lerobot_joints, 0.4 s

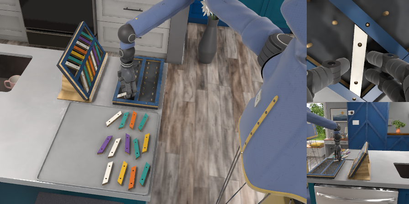R joints 100 59 -119 104 -68 0 6, 703 -463 963, 0 0 -100, -60 80 0, 25, tips 0 -24 177, 15 23 178, -15 23 178. Torso joints 843. Base. Camera 483 885 2149, 4 -74 -67, -99 -11 6
{"j1.pos": 99.7, "j2.pos": 59.3, "j3.pos": -119.4, "j4.pos": 103.6, "j5.pos": -68.3, "j6.pos": -0.3, "j7.pos": 5.9, "grip.pos": 16, "thumb_x.pos": 0.0, "thumb_y.pos": -24.1, "thumb_z.pos": 176.5, "index_x.pos": 15.2, "index_y.pos": 23.4, "index_z.pos": 178.4, "middle_x.pos": -15.2, "middle_y.pos": 22.9, "middle_z.pos": 178.3, "t1.pos": 843.0, "forward.pos": 0.0, "left.pos": 0.0, "turn_left.pos": 0.0}

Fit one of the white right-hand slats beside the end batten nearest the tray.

{"j1.pos": 100.9, "j2.pos": 59.3, "j3.pos": -118.7, "j4.pos": 101.8, "j5.pos": -70.6, "j6.pos": 1.6, "j7.pos": 4.2, "grip.pos": 17, "thumb_x.pos": 0.0, "thumb_y.pos": -24.2, "thumb_z.pos": 176.5, "index_x.pos": 15.2, "index_y.pos": 23.6, "index_z.pos": 178.4, "middle_x.pos": -15.2, "middle_y.pos": 23.7, "middle_z.pos": 178.2, "t1.pos": 842.9, "forward.pos": 0.0, "left.pos": 0.0, "turn_left.pos": 0.0}
